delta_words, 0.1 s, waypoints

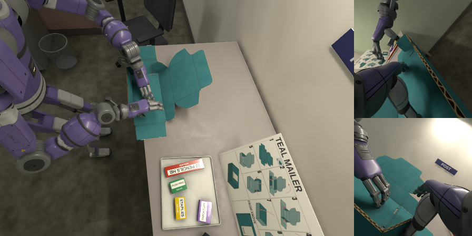R -61 747 380, 47 86 18, 81 -51 30, 96, tips 15 -14 122, 21 106 124, 4 106 125, -13 107 121. L -92 812 543, 34 94 6, -22 2 97, 96, tips 15 37 106, 21 -130 107, 4 -131 108, -12 -131 104. Base. Camera 810, 8 91 41, 100 -9 0

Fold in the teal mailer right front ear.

R right 11 down 6 away 44 tipnear 1 cw 1 tipleft 1t500503501m500500501r500500500 L left 2 down 8 away 1 tipleft 1t505497503i504506505m500500500r500500500 B500500500
